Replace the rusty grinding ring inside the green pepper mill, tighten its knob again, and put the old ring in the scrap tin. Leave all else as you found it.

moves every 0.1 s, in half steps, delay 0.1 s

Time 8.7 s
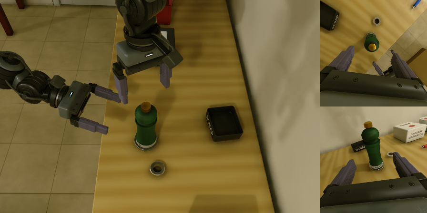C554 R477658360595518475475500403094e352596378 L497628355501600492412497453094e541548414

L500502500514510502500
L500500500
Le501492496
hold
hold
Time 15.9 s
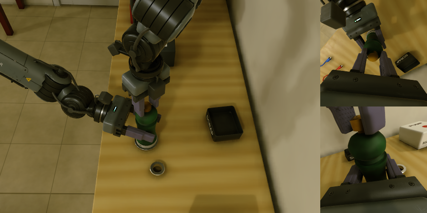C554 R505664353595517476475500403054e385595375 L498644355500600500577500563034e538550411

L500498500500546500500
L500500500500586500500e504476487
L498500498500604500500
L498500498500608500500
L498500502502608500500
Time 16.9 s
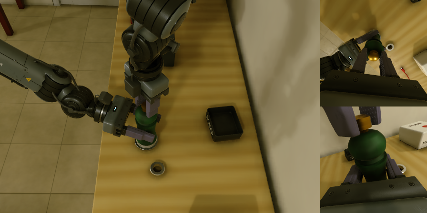C554 R505664353595517475475500403054e385595376 L498644355500600500547500412034e539539404

L500500500500608500500
L500500500500608500500
L500500500500608500500e495472483
L498500500500608500500
L498500500500606500500
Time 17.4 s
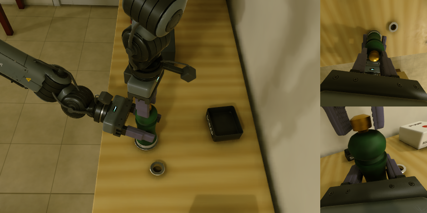C554 R505664353595517475475500403054e385596375 L498644355500600500448500415034e537531399

L500500500500606500500e493466483
L500498500500608502500e496480489
L500498500500608500500e498496498
L500500502500608500500e500500500
L500500500500608500500e500502500
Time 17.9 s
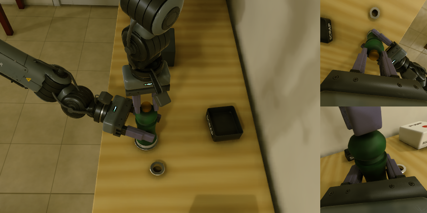C554 R505664353595518475475500403054e385595376 L497643355500600500400500500034e536527397

L500502500500608500500e500500500
L500500500500608500500e500498500
L500500500500608500500e500498500
L500500500500608500500e500500500
L500500500500608500500e502502502
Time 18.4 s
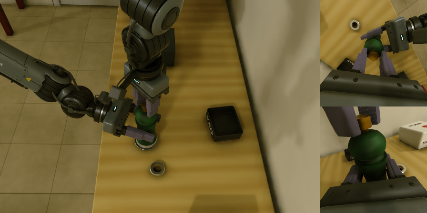C554 R505664353595517476475500403054e385595376 L498643355500600500458500591034e536527397

L500500500500608500500e498500498
L500500502502608500500
L498498500500600500500
L500498500500562500500
L500500502
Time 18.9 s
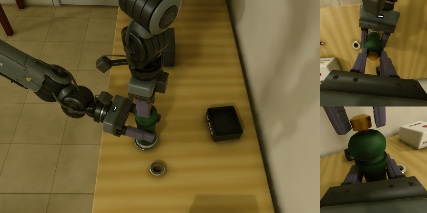C554 R505664353595517475475500403054e385595375 L498643355500600500534500594034e535523394

hold
L498502500500500502466
hold
L500500500
hold
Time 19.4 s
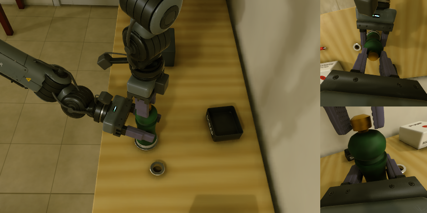C554 R505664353595517476475500403054e385595375 L497643355499600500535500594024e535523394

hold
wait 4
L500500502500454498500
L500500502500408498500
L502500502500394500500
R500502500500500500500 L502500500500394500500
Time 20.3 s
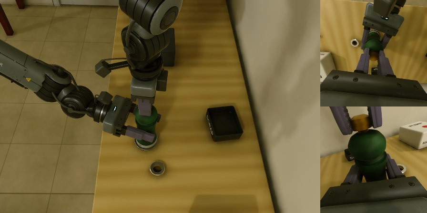C554 R505664353595517476475500403054e385595376 L497643355500600500491500600024e537528397

L500500500502392500500
L500500502500392500500
L500500502500392500500
L500500500500392500500e505520515
L500500500500392500500
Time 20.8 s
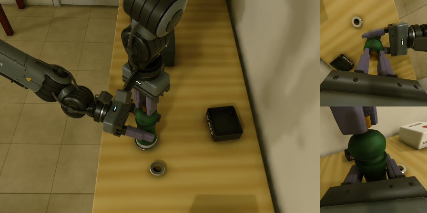C554 R505664353595517476475500403054e385595375 L497643355500600500406500534024e538535402

L500500502500392500500
L500500502500392500500
L500500500500394500500
L500500500500394500500
L500500502500392500500
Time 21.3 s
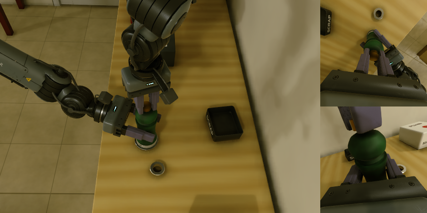C554 R505664353595517476475500403054e385595375 L497643355500600500416500446024e539543407

L500500502500392500500
L500500500500392500500e497518508
L500500500502392500500
L500500502502392500500e497508504
L500500502500392500500e498502500
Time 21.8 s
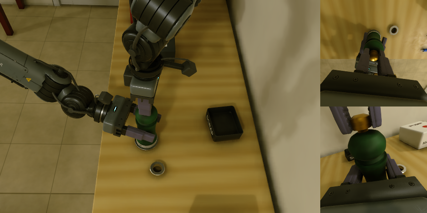C554 R505664353595517476475500403054e385595375 L498643355500600500513500401024e538548410

L500500502502392500500e499498496
L500500502502392500500e498500498
L500500502500392500500e498504500
L500500502502392500500e498500498
L500502500502392500500e498500498
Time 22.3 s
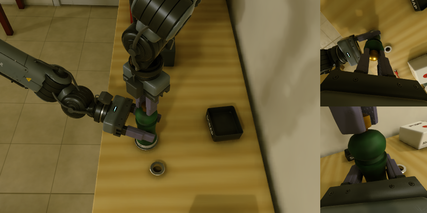C554 R505664353595517476475500403054e385595375 L498643355500600500592500460024e538548410

L500502502500392500500e501494496
L500502502500392500500
L500502500500392500500
L500502502500400500510
L500502502500436500500
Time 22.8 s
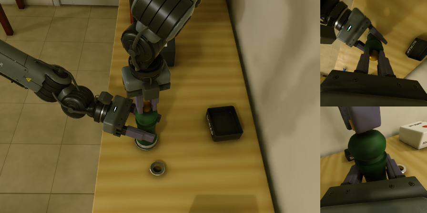C554 R505664353595517476475500403054e385596375 L498643355500600500587500548024e538551411

hold
hold
L500498498500508500500
L500498498500546500500e504484490
L498500500500586500500
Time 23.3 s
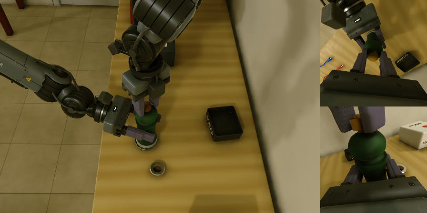C554 R505664353595517476475500403054e385596375 L498643355500600500586500552034e538550411

L500500500500604500500
L500500500500608500500
L500500500500608500500e502474486
L498500502500608500500
L500500500500608500500
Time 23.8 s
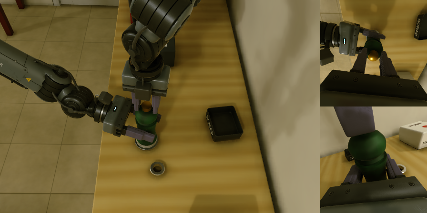C554 R505664353595517476475500403054e386595376 L498643355500600500589500455034e539544407

L500500500502608500500e501474484
L500500500502608500500
L498500500500608500500
L498500502500606502500e500472486
L500500500500608502500
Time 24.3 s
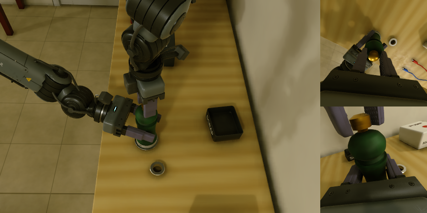C554 R505664353595517476475500403054e386595375 L497643355500600500517500402034e539537403

L502500498500608500500
L500500500500608500500
L500500500500608500500e495470483
L500500502500608500500
L498498500500606500500
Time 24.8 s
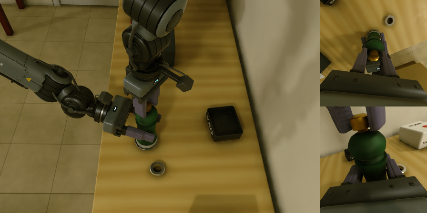C554 R505664353595517476475500403054e385595376 L498643355500600500424500435034e537530398

L498500500500606502500
L500500500500608502500e497486493
L502500502500608500500e502500502
L500500500500608500500e500500500
L500500500500608500500e500500500
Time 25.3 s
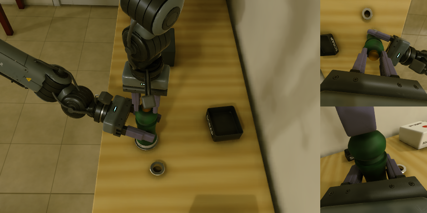C554 R505664353595517476475500403054e386595376 L498643355500600500405500531034e536527397

L500500500500608500500e502502502
L500500500500608500500e500500500
L500500500500608502500e500502500
L500500500500606502500
L500502502500608500500
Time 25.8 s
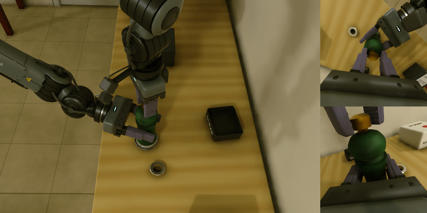C554 R505664353595517476475500403054e385595375 L498643355500600500487500599034e536526396

L498500500500600500500
L498500500500562500500
L500500500500522500500
hold
L500498500500500500466
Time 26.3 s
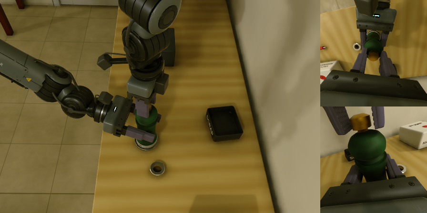C554 R505664353595517476475500403054e385595375 L498644355500600500535500594034e534522393

hold
L500500500
hold
hold
hold
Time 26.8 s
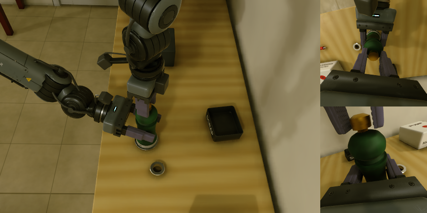C554 R505664353595517476475500403054e385595375 L498643355500600500535500594024e534522393

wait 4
L500500502
hold
hold
L500500502500454500500
L500500502500408500500
L500502502500394500500
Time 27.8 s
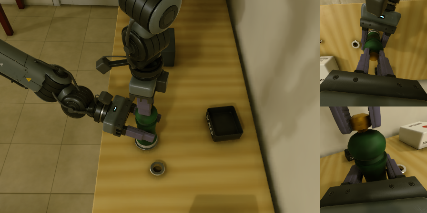C554 R505664353595517476475500403054e386595376 L498643355500600500491500600023e536525396

L500502502500392500500
L500502502500392500500
L500502502500392500500
L500502502500392500500
L500502502500392500500
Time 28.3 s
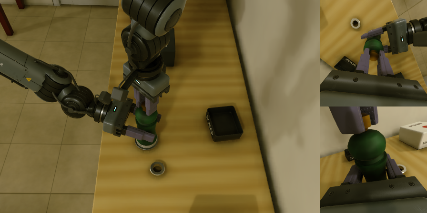C554 R505664353595517476475500403054e386595376 L498643355500600500410500544023e538534401

L500502502500392500500
L500502502500392500500
L500502502500392500500e502520513
L500502502500392500500
L500502502500392500500
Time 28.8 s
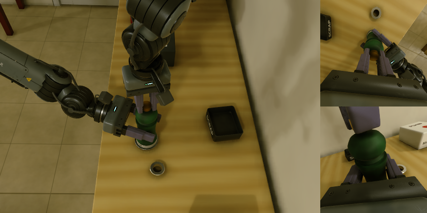C554 R505664353595517476475500403054e386595376 L497643355500600500416500446023e539540405

L500502502500392500500
L500502502500392500500
L500502502502392500500
L500502502502392500500
L500502502502392500500e495516505
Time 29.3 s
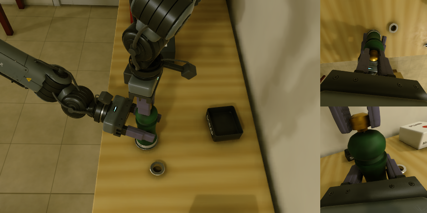C554 R505664353595517476475500403054e386595376 L498643355500600500493500400023e539548410

L500502502502392500500e498500498
L500502502502392500500e499498496
L500502502502392498500e499496496
L500502502502392500500
L500502502502392500500e500500500
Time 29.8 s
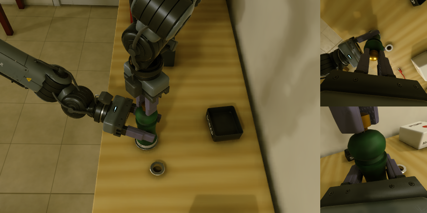C554 R505664353595517476475500403054e386595376 L498643355500600500582500442023e538548410

L499502504500392500500e500498498
L500502502500392500500e501494496
L500502502502392500500
L500502502502392500500e497514506
L500502502500400500510
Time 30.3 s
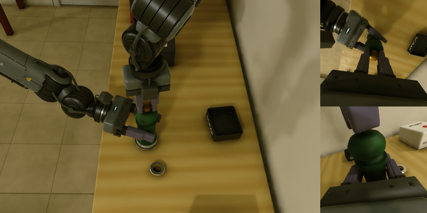C554 R505664353595517476475500403054e386595375 L498643355500600500587500549023e538549410

L500502502500438500500
hold
hold
L500502502500500500500
hold
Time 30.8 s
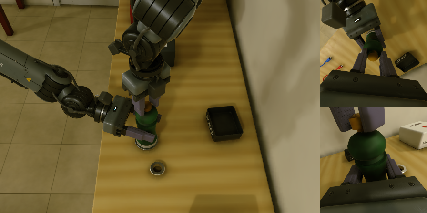C554 R505664353595517476475500403054e385596375 L498643355500600500577500564033e538551411

L498500500500508500500
L498500500500546500500
L500500500500586500500e504478489
L500500500500604500500
L498498498500608502500
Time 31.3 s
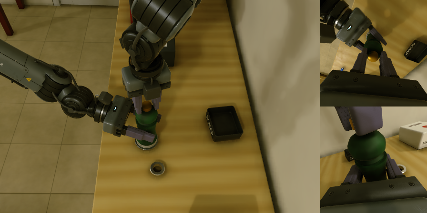C554 R505664353595517476475500403054e386595375 L498643355500600500599500515033e538547409

L498500500500608500500
L500500500500608500500e503474484
L500500500500608500500
L500498500500608500500
L498500502500608500500e500472486
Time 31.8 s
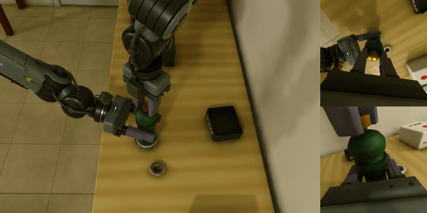C554 R505664353595517475475500403054e385596375 L498643355500600500564500423033e539541406

L500500500500608500500
L500500500500608500500
L500500500500608500500
L500500500500608500500e495470481
L500500500500608500500
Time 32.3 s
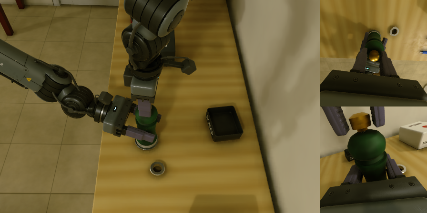C554 R505664353595517476475500403054e386595375 L498643355500600500457500410033e538534401

L498500500500606500500
L498500502500608500500
L500498502500608500500e491468480
L500498500500608500500e494476487
L500500498500608500500e497486493
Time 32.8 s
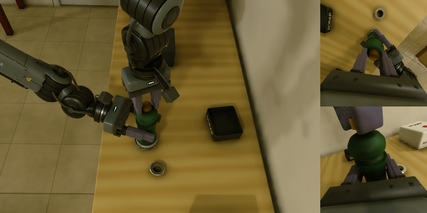C554 R505664353595517475475500403054e385595375 L498643355500600500400500490033e536526397

L500502502502606500500e500500500
L500500500500608500500e500500500
L500500500500608502500e502500502
L500498500500608500500e503504505
L500500502500608500500e502504502
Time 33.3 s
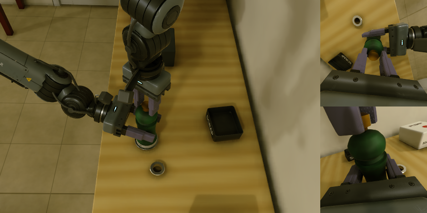C554 R505664353595517475475500403054e385595375 L498643355500600500440500580033e537526397

L498500500500608500500e500502500
L500500500500606500500
L500500500500608500500
L500500500500602500500
L498500500500562500500
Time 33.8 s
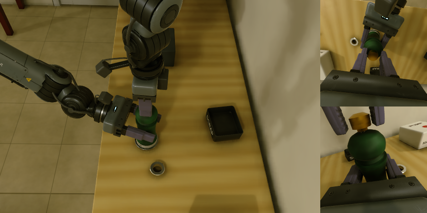C554 R505664353595517476475500403054e385596375 L498643355500600500526500597033e535522394

L500500500500520500500
L500500500
L500500500500500500467
hold
hold
hold
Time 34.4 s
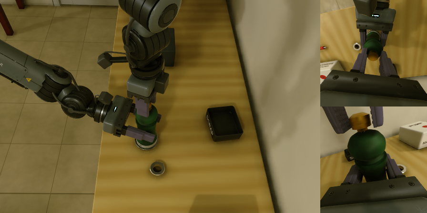C554 R505664353595517476475500403054e385596375 L498643355500600500535500594024e534522394

hold
hold
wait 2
L500500502502454500500
L500500502502408500500
L500500502500392500500
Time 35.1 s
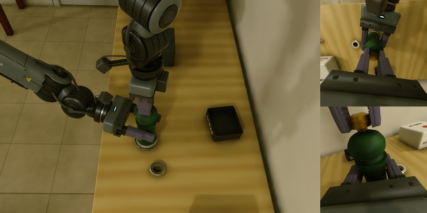C554 R505664353595517476475500403054e385596375 L498643355500600500491500600024e536525396

L500500502500392500500
L500500502500392500500
L500500502500394500500
L500500502500394500500
L500502502502392500500
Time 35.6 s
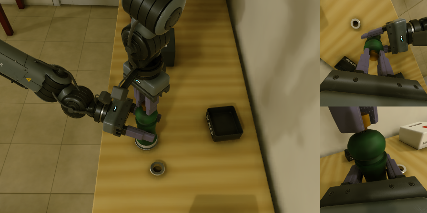C554 R505664353595517476475500403054e385596375 L498643355500600500410500544024e539533401

L500502502502392500500e502522513
L500502502500392500500
L500502502500392500500
L500502502500392500500
L500502502500392500500
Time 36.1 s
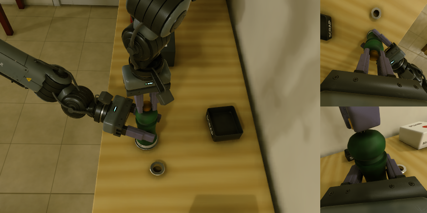C554 R505664353595517476475500403054e386595376 L498643355500600500411500455024e539540406

L500502502502392500500
L500502502502392500500e498520510
L500502502500392500500
L500502502500392500500
L500502502502392500500e495516505
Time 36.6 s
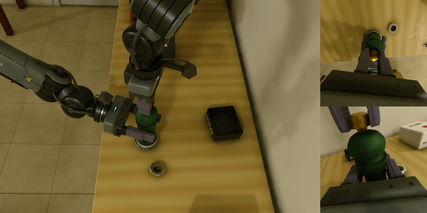C554 R505664353595517476475500403054e385596375 L498643355500600500493500400024e539547409

L500502502502394500500e498500498
L498502502500392500500
L500502502500392500500e498502500
L500502502502392500500
L500502502502392500500e498500498
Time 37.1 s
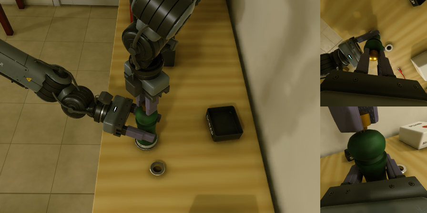C554 R505664353595517476475500403054e386595376 L498643355500600500587500451024e538548410

L500502502500392500500e501496496
L500502502500394500500e501496496
L500502502502392500500e498500498
L500502502502392500500
L500502502500400500510
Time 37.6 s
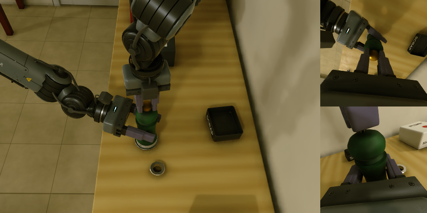C554 R505664353595517476475500403054e386595376 L498643355500600500592500540024e538548410

L500502502500438500500
L500502502500478500500
hold
L498500500500508500500
L498500498500546500500e502484488
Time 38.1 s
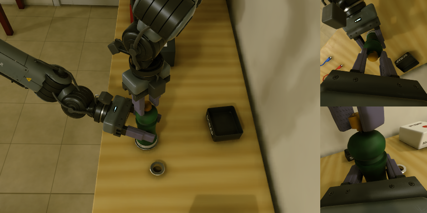C554 R505664353595517476475500403054e386595375 L497643355500600500581500559034e538550411

L500500498500586500500
L500498500500606500500
L498500502500608500500
L498500500500608500500e502474486
L500500500500608500500
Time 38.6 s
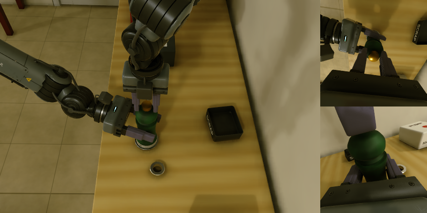C554 R505664353595517476475500403054e386595376 L498643355500600500593500464034e539544408

L500500500500608500500
L500500502502608500500
L500500500500608500500e499472482
L500500500500608500500
L500500500500608500500
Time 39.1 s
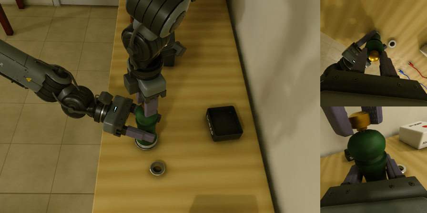C554 R505664353595517476475500403054e385596375 L498643355500600500527500404034e539537404

L498500500500606500500
L498500500500608500500e495472483
L500500500500608500500
L500500500500608502500
L500500502500608502500e491470480
